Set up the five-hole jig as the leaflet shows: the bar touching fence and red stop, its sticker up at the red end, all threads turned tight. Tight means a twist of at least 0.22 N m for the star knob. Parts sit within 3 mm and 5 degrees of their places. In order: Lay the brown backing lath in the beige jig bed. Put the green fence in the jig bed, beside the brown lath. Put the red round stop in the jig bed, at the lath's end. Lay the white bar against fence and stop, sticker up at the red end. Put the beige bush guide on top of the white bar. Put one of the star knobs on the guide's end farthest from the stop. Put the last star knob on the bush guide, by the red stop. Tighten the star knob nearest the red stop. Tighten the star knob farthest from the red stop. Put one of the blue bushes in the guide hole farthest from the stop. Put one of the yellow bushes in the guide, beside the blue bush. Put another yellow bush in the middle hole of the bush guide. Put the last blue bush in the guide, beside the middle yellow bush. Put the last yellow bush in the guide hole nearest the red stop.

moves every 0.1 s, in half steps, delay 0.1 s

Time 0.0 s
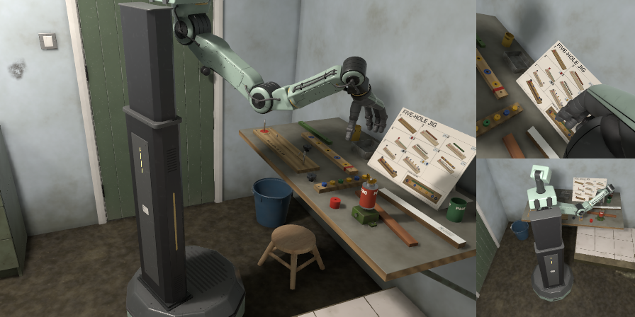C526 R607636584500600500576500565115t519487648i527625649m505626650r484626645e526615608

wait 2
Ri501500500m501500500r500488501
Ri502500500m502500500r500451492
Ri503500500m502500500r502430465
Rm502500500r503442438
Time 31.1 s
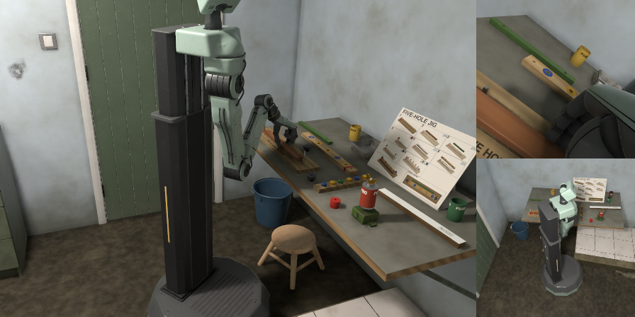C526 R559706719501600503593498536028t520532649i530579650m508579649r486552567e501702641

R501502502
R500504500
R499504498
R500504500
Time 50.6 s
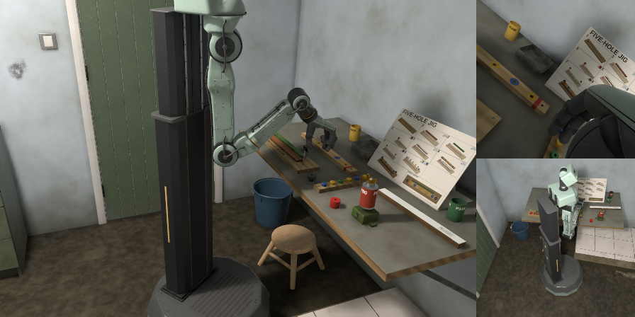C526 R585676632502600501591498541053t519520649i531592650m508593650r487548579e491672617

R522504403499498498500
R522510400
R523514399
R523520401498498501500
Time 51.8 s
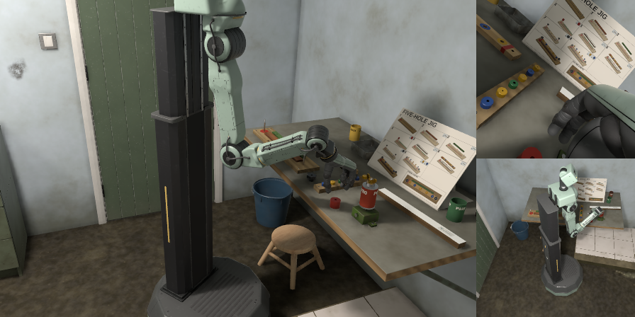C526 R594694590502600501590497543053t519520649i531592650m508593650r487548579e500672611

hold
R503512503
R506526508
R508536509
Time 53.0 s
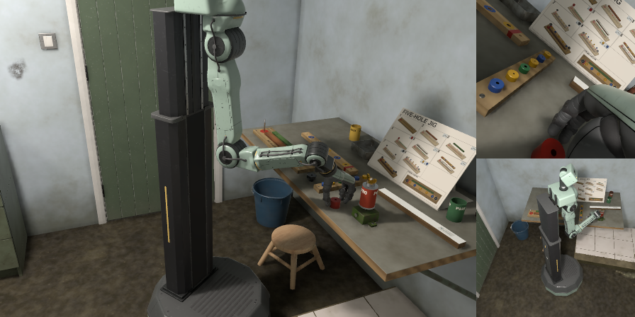C526 R596710592502600501590497543053t519520649i531592650m508593650r487548579e496672613

Rt500503500i500497500m500498500
Rt500506500i500494500m500495500
Ri500494500m500495500
Rt500504500i500493500m500495500
Rt500504500i500493500m500495500
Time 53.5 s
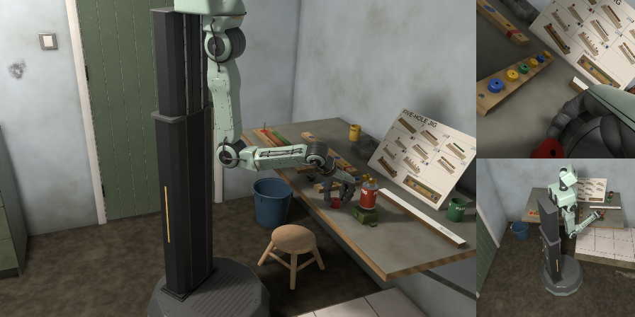C526 R596710592503600501590497543043t520525649i531586650m508588650r487548579e496672613

Ri500493500m500494500
Rt500504500i500493500m500494500
Rt500499500i500498499m500494500
Rm500494500
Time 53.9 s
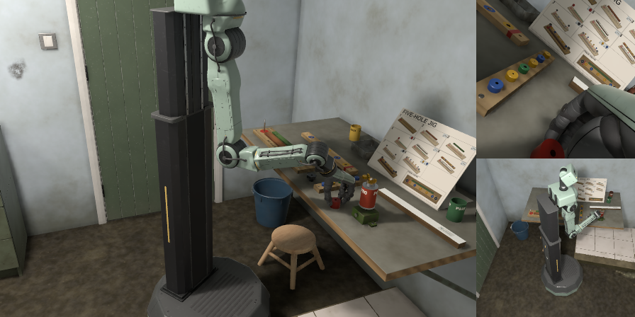C526 R596710592503600501590497543034t519527649i531580651m508580650r487548579e496672613

Rm500494500
Rt500503500i499499500m500499500
Rt501515497i499493498m500495497r500500499
Rt502528493i498488497m500490495r500500496
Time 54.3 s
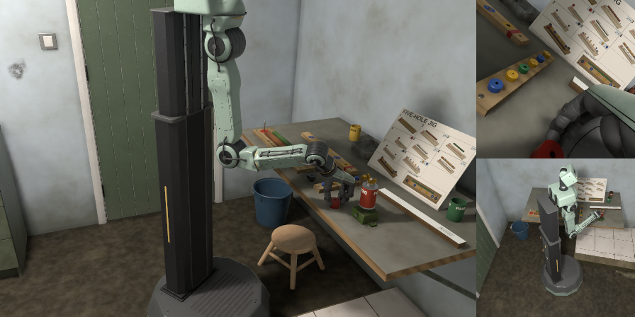C526 R596710592503600501590497543033t520526649i531579650m508577651r487548579e496672613

Rt503534489i498484495m499485493
Rr500500496
Ri498483495m499484493r500500497
Rr500500497
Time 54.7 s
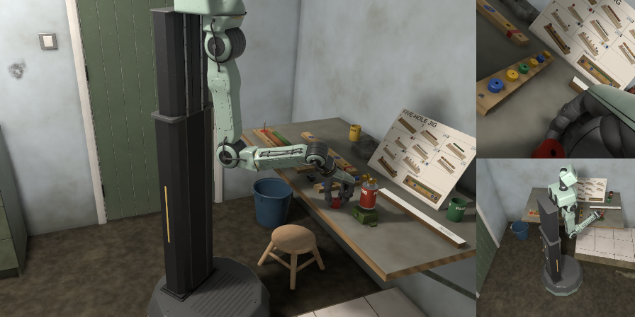C526 R596710592503600501590497543029t519530648i531578650m508577650r487548574e496672613

Rr500501497
hold
R500496500t503531490r500501497
R500482500
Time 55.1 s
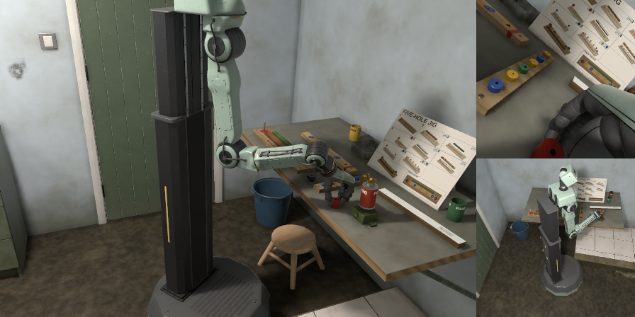C526 R596710592503600501590497543028t519530648i532578650m508576649r487549571e496672613

R498464504i496482494m500485494r500501497
R494448518500498500500
R488438536501496502500
R479442560501494502500r500501499
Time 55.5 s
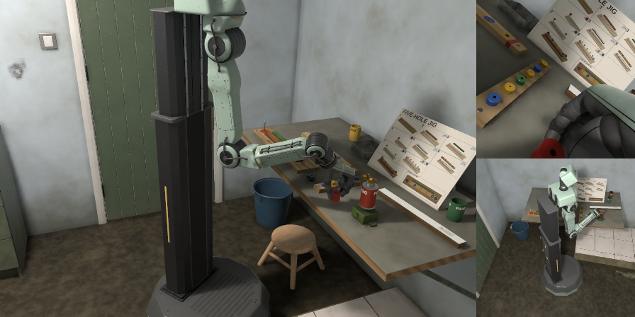C526 R595700594503600501590497544028t519530648i531579650m508576650r487550568e497672613

R473448584500492500500
R469456595500490500500
R468462598501488502500
R468468600501488502500
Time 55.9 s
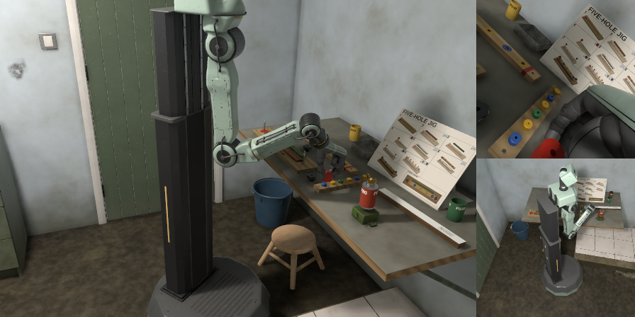C526 R589689613503600500587498550028t519530648i531579650m508576650r487551567e492672616

R468474603503488500500
R467476602503488500500
R467478602503488500500
R468480603503488500500
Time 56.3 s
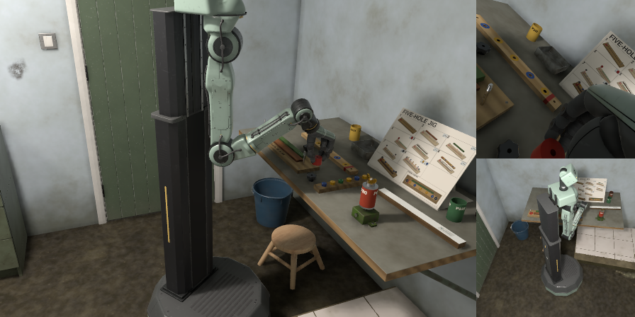C526 R581683638502600501581498558028t519530648i531579650m508576650r487551567e486672617

R466480605503488500500
R466482605503488500500
R466484605501486502500
R468484606501486502500
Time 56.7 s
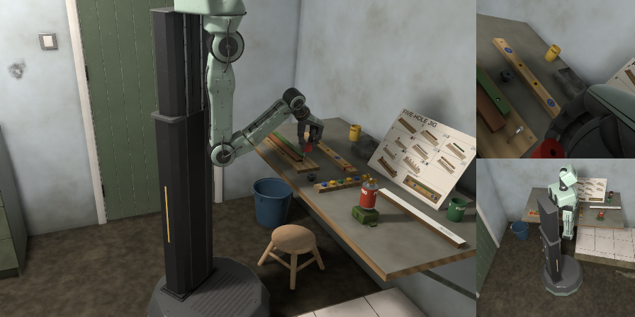C526 R574679661502600501575498566028t519530648i531579650m508576650r487551567e487672617

R468486606503486500500
R468486606503486500500
R466486605503488500500
R468488606503488500500
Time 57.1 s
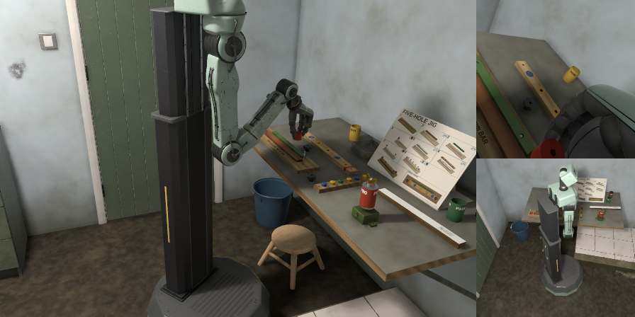C526 R567675684502600501569498572028t519530648i531579650m508576650r487551567e493672620

R468490606503486500500
R468490606501486502500
R466490607501486502500
R466492607503488500500
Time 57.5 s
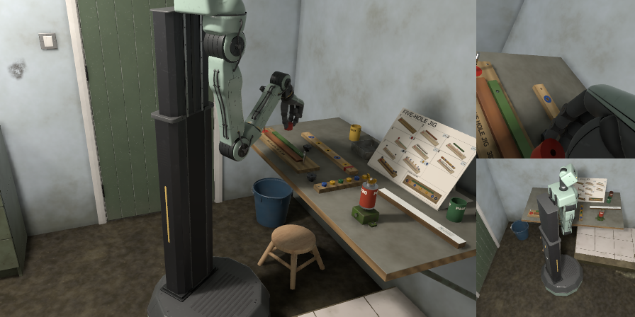C526 R559673708501600501561498579028t519530648i531579650m508576650r487551567e500671630

R468492606503488500500
R468494606503486500500
R468496606503488500500
R468498606501488502500
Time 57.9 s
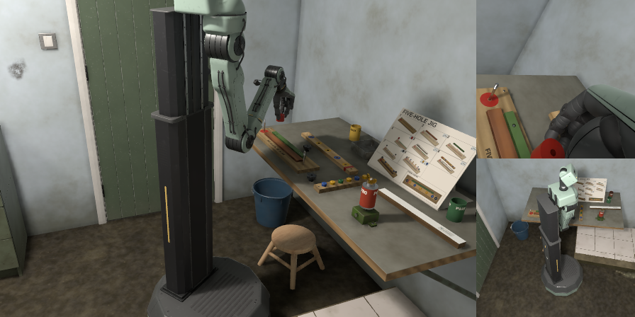C526 R553672728501600502554498584028t519530648i531579650m508576650r487551567e503669640

R468500606501488502500t505531490i497481494m500486494
R468504606502488499500
R466508605502490499500
R467516602503490500500
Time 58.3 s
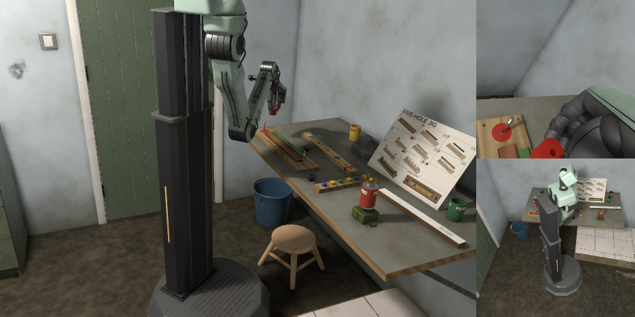C526 R544673754501600501546498589028t520530648i532578650m508576650r487551567e506662658

R472526595503490500500
R478538574503492500500
R486546553
R491546528503498500500
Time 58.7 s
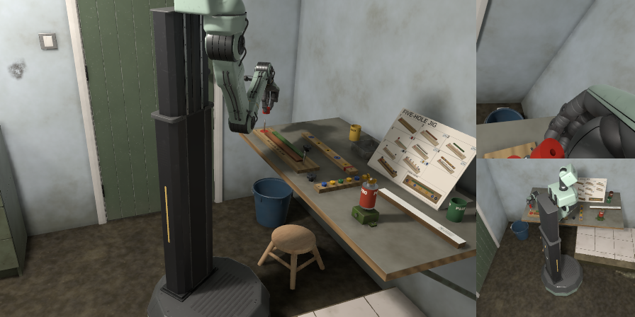C526 R539679770500600502541498591028t520530648i532578650m508576650r487551567e506659665

R499538508
R503524500
R503508500502500499500
hold
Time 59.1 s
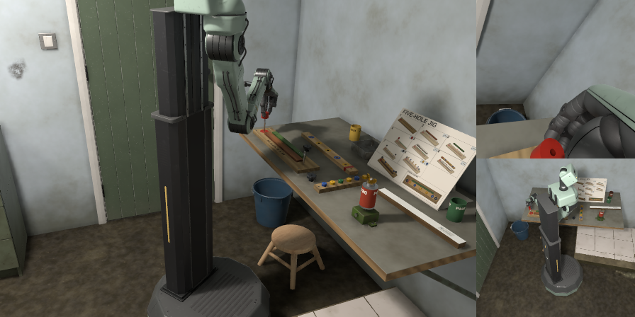C526 R539686772500600503541497591028t520530648i532578650m508576650r487551567e505659665

hold
R502502499501500502500
R502506499
R502510499501500502500
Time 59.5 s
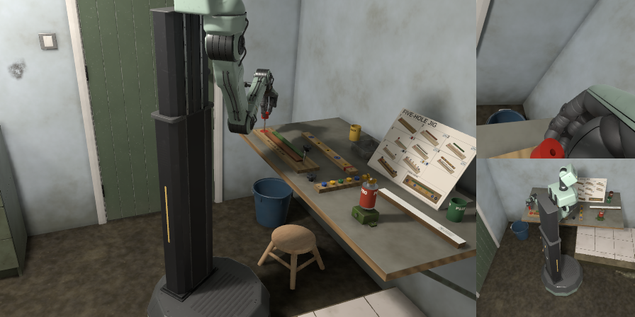C526 R539686772500600503541497591028t520530648i532578650m508576650r487551567e505659665

R500510500
R500508500
R500508500
R500508500
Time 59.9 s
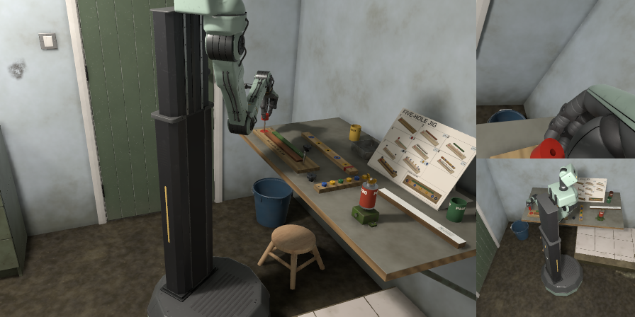C526 R539689772499600504541497591028t520530648i532578650m508576650r487551567e505660664

R500506500
hold
hold
hold
R500512500
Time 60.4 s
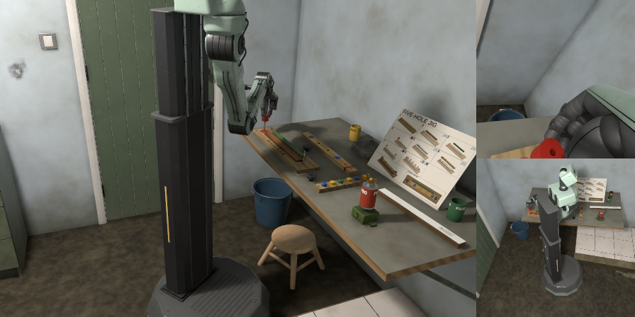C526 R539690772499600504541497591028t520530648i532578650m508576650r487551567e505660664

R500526500
R499536498
R500540500
R500542500i496480493
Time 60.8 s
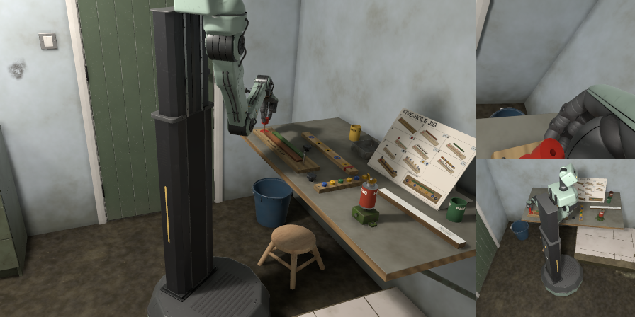C526 R539696772499600503541497591028t520530648i532578650m508576650r487551567e504661662

R502540499
R502536499
R499528498
R499514498
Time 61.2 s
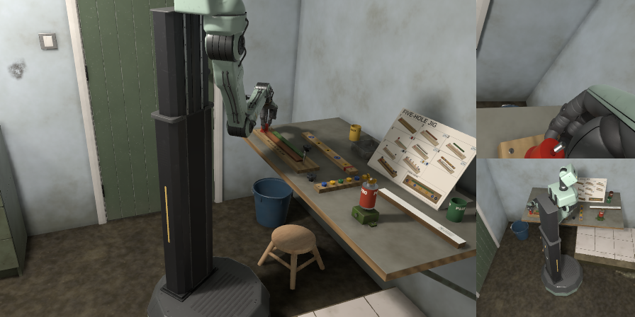C526 R539704772499600503541497591028t520530648i532578650m508576650r487551567e504661661

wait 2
Rt502516496i498490497m500493497
Rt500501500i500499500m500499500
Rt500499500i500501500m500501500
hold
